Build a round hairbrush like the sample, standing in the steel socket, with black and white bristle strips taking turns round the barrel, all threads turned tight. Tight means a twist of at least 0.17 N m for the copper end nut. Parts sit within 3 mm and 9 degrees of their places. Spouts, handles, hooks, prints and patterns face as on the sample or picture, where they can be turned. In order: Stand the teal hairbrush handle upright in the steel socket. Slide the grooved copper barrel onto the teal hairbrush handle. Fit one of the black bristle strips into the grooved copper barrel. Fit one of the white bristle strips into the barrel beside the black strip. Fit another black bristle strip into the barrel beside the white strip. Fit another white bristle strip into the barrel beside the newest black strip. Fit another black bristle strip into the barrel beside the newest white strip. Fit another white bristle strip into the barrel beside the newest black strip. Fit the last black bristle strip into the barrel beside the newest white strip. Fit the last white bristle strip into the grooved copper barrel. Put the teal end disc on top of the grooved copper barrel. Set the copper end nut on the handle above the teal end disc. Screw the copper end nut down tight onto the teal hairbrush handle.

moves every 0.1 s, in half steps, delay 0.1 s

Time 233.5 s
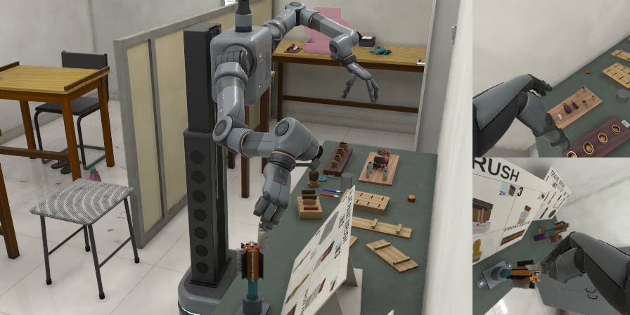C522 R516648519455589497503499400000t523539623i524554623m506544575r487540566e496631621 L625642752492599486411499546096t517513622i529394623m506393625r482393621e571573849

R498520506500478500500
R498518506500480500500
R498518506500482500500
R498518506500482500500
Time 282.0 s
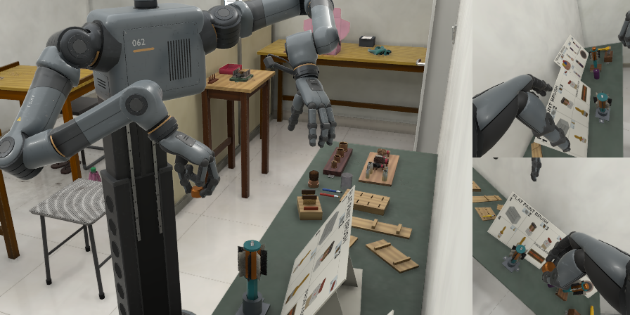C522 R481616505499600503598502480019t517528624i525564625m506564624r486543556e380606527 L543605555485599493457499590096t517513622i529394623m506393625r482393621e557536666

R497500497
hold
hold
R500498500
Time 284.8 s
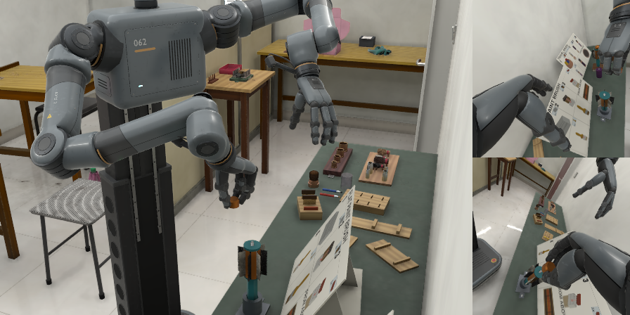C522 R500629514495600505563500578019t517528624i525564625m506564624r486543556e408599515 L544605556485599493455499590096t517513622i529394623m506393625r482393621e557536666

R520518510501464498500
R520520510501464498500
R518520510501466498500
R517520507501468498500
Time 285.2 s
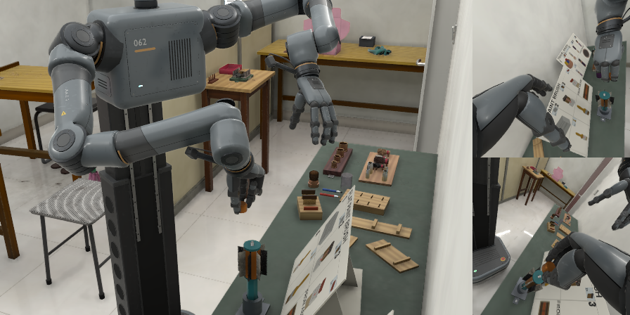C522 R504634516495600505538498592019t517528624i525564625m506564624r486543556e418596515 L544605556485599493455499590096t517513622i529394623m506393625r482393621e557536666

R513518506500472500500
R509516505498476499500
R511520503499474498500
R513528504501470498500
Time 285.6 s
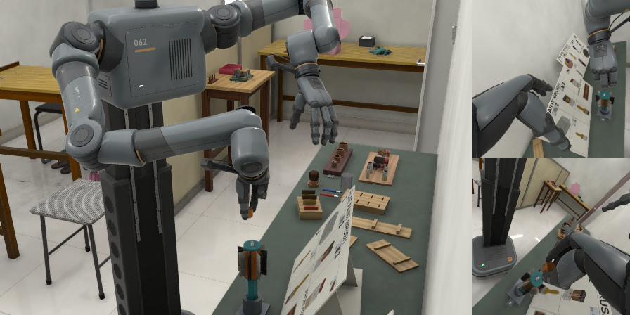C522 R507638518495600503518498598019t517528624i525564625m506564624r486543556e426594516 L544605556485599493456499590096t517513622i529394623m506393625r482393621e557536666

R512538502501470496500
R510546501501474498500
R506542502501484498500
R502530501
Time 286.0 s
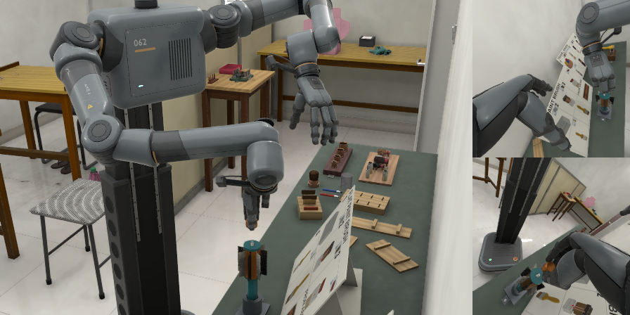C522 R509647518495600503497496600019t517528624i525564625m506564624r486543556e433593518 L544605556485599493456499590096t517513622i529394623m506393625r482393621e557536666

R498516499
R498504501
hold
R500500500
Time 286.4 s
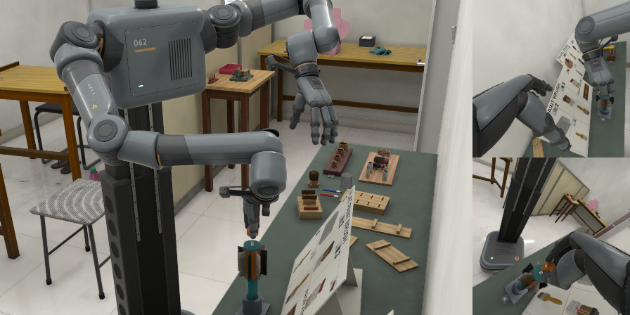C522 R509650518496600504496496600019t517528624i525564625m506564624r486543556e433594519 L544605556485599493456499590096t517513622i529394623m506393625r482393621e557536666

hold
hold
hold
hold
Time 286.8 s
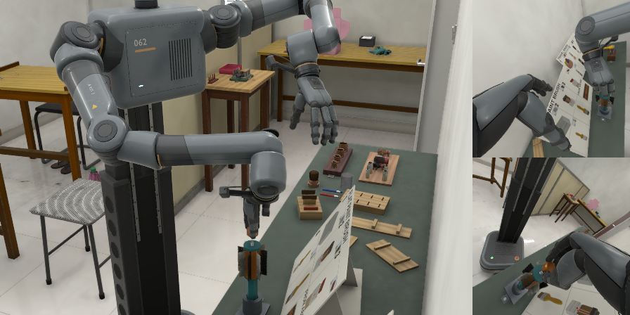C522 R509650518496600503496496600019t517528624i525564625m506564624r486543556e433594519 L544605556485599493456499590096t517513622i529394623m506393625r482393621e557536666

Re500492494
Re499476481
Re498464472
R500500500e499462475
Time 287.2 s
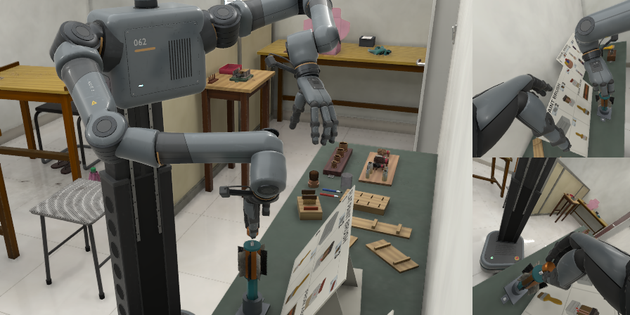C522 R509650518496600503496497600019t517528624i525564625m506564624r486543556e433589516 L544605556485599493456499590096t517513622i529394623m506393625r482393621e557536666

R500498500500500500500e503462478
Re503472484
hold
hold
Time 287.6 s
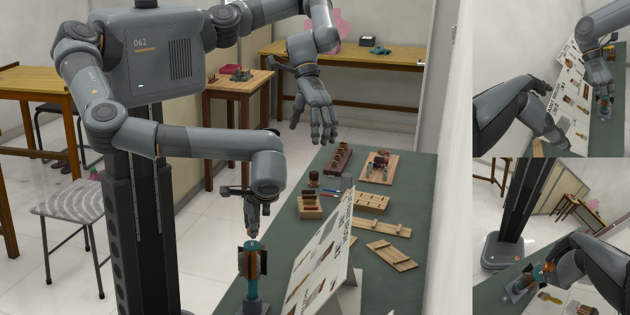C522 R509650518496600503496497600019t517528624i525564625m506564624r486543556e433584512 L544605556485599493456499590096t517513622i529394623m506393625r482393621e557536666

R498512501496500499500
R497526503495500496500
R497528503495500496500t502518494
R498524501
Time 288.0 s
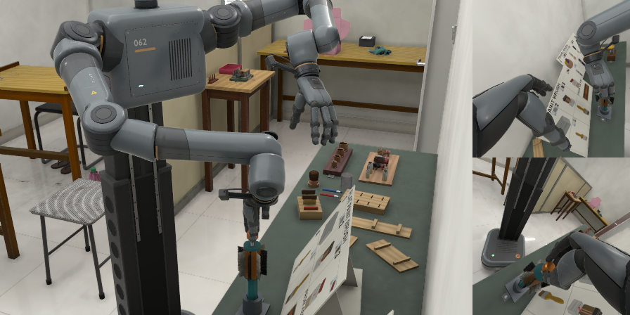C522 R509654518498600500496500600019t517528624i525564625m506564624r486543556e432585513 L544605556485599493456499590096t517513622i529394623m506393625r482393621e557536666

R500518500498500499500
R500514500498500499500
hold
hold
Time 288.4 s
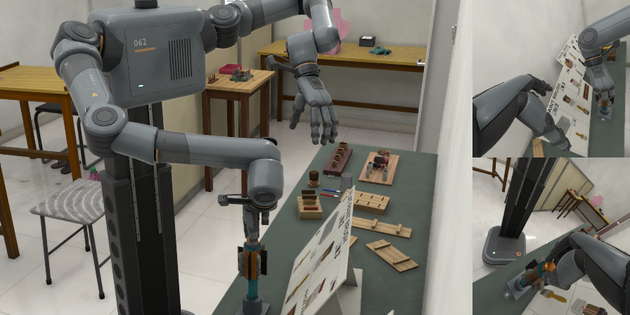C522 R509657518498600499496501600019t517529623i525564625m506564624r486543556e433586513 L544605556485599493456499590096t517513622i529394623m506393625r482393621e557536666

hold
hold
R500502500500514500500
R500502500500530500500
R498502499500548500500
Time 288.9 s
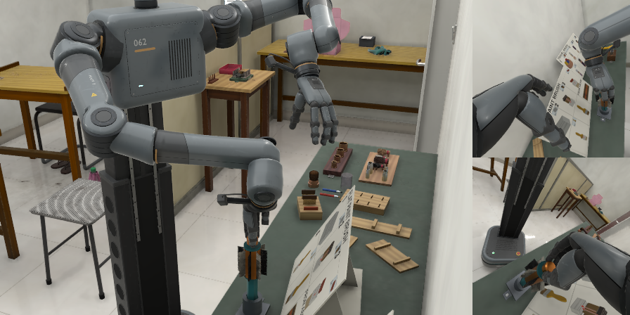C522 R509657519498600499503501600019t517528623i525564625m506564624r486543556e429587513 L544605556485599493456499590096t517513622i529394623m506393625r482393621e557536666

R498502499500566500500
R496502499500582500500e417514485
R497502497500592500500
R498502499500596500500
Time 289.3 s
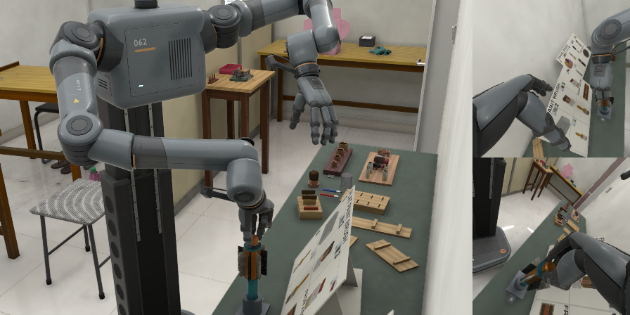C522 R509657518497600499553502585019t517528623i525564625m506564624r486543556e413590510 L544605556485599493456499590096t517513622i529394623m506393625r482393621e557536666

R498502501501598498500
R499504502501598498500
R499504502501596498500
R499502502500596500500
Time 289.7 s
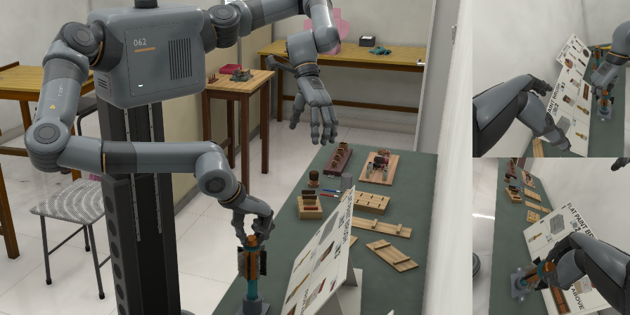C522 R509657518498600501593502536019t517528623i525564624m506564624r486543556e401594512 L544605556485599493456499590096t517513622i529394623m506393625r482393621e557536666

R499502502500598500500e480580571
R500504500501600498500
R500504500500598500500
R500504500499596502500
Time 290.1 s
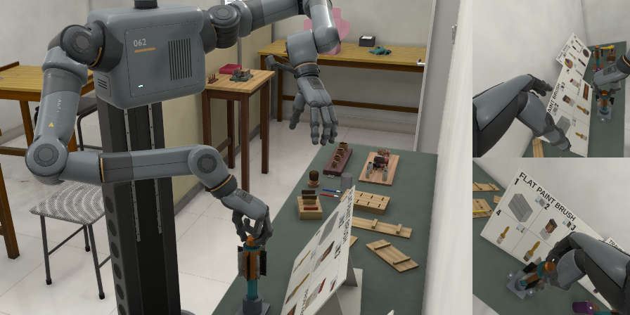C522 R509657519500600503590501457019t517528623i525564624m506564624r486543556e398613530 L544605556485599493456499590096t517513622i529394623m506393625r482393621e557536666

R500504500499598502500
R500504500500598500500e564534563
R500504500499596502500
R498504499499586502500e572504530
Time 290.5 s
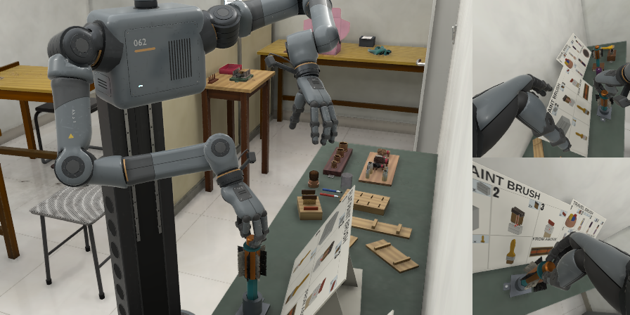C522 R509657519502600503538502408019t517528623i525564624m506564624r486543556e411621544 L544605556485599493456499590096t517513622i529394623m506393625r482393621e557536666

R498504501498576501500
R498504499498558501500e552496522
R500504500499538502500
R500504500502520501500
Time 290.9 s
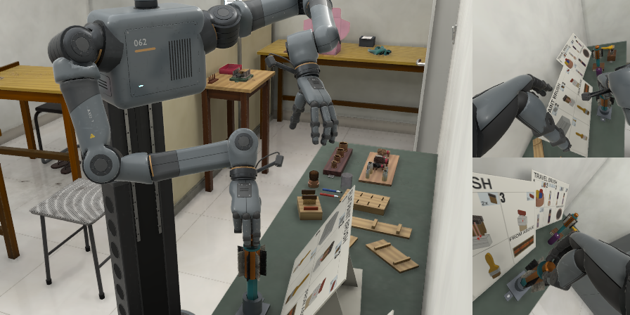C522 R509657519502600501492501400019t517528623i525564624m506564624r486543556e420620548 L544605556485599493455499590096t517513622i529394623m506393625r482393621e557536666

hold
hold
hold
Rt501509498i500495499m500496499
Rt500501500i500499500m500499500
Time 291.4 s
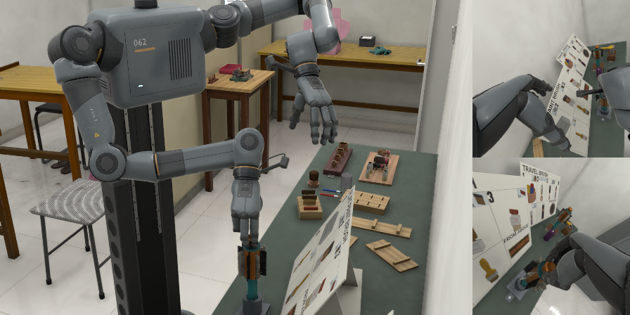C522 R509657519502600501484501401021t517527624i525565625m506564624r486543556e423620549 L544605556485599493456499590096t517513622i529394623m506393625r482393621e557536666

R498502499t500499500i500501500m500501500
Rt500499500i500502500m500502500
Rt500499500i500503500m500503500
Rt500498500i500503500m500503500
Rt500493500i501506500m500507500r500498504
R500500500t500494500r500497506
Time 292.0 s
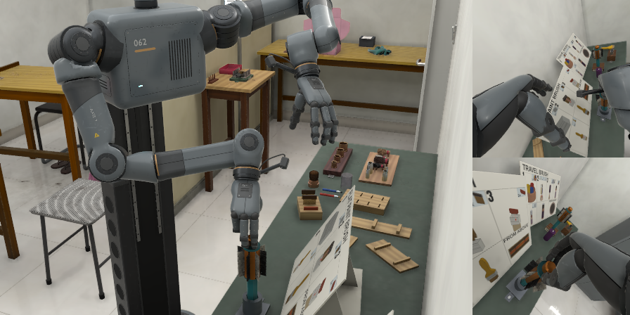C522 R509657519502600501483502401026t517525624i525568625m506567624r486543556e423620549 L544605556485599493456499590096t517513622i529394623m506393625r482393621e557536666

Rt500497500r500497507
Rr500499506
Rr500500504
hold
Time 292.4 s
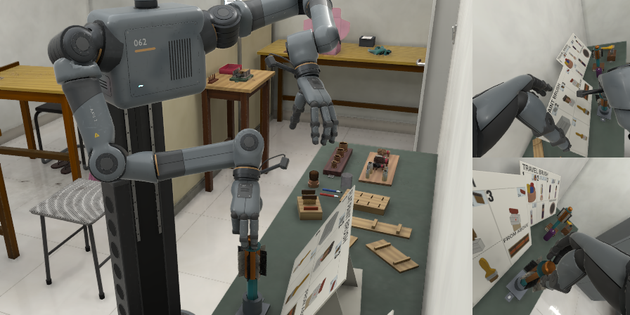C522 R509657519502600501483502401036t517521624i526573625m506573624r487540565e423620549 L544605556485599493456499590096t517513622i529394623m506393625r482393621e557536666

Rr500500501
Rr500500501
R500498500499492502500
R502498501499478502500
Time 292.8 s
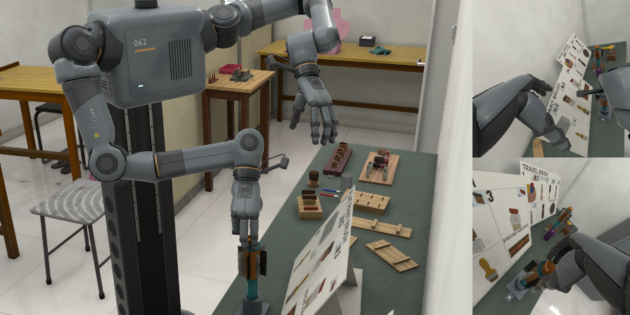C522 R509657519501600501486501401035t517521624i526573625m506573624r487540566e422620548 L544605556485599493456499590096t517513622i529394623m506393625r482393621e557536666

R502498501498458499500
R500500500498438499500
R499498498499420502500e431488446
R498498499499404502500
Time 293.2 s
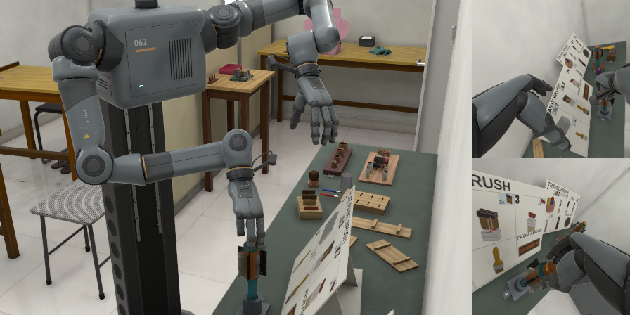C522 R510657519500600501530501405035t517521624i526573625m506573624r487540567e412619541 L544605556485599493456499590096t517513622i529394623m506393625r482393621e557536666

R500498500500396500500
R500500500501394498500e432452427
R500498500501394498500
R500498500501394498500
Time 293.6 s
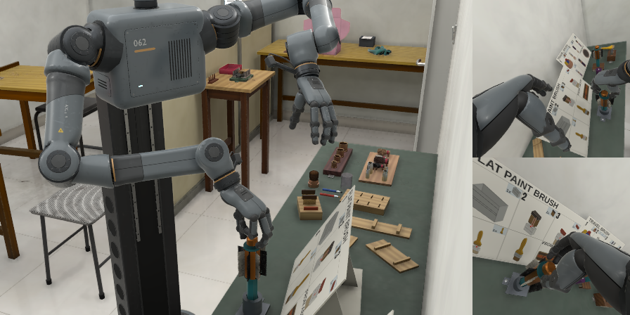C522 R509657519499600500590501455035t517521624i526573625m506573624r487540567e398609525 L544605556485599493456499590096t517513622i529394623m506393625r482393621e557536666

R500498500501396498500
R499498498502402499500
R499500498502408501500
R501498496502408501500
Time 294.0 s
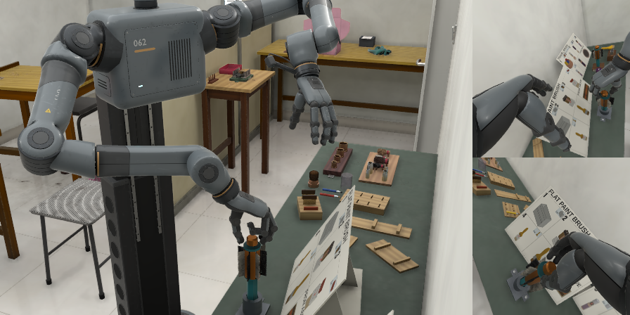C522 R509657519499600499598501520035t517521624i526573625m506573624r487540567e397596513 L544605556485599493455499590096t517513622i529394623m506393625r482393621e557536666

R501498496502408501500
R502496501502404501500
R501496502502396501500
R501496502502392501500
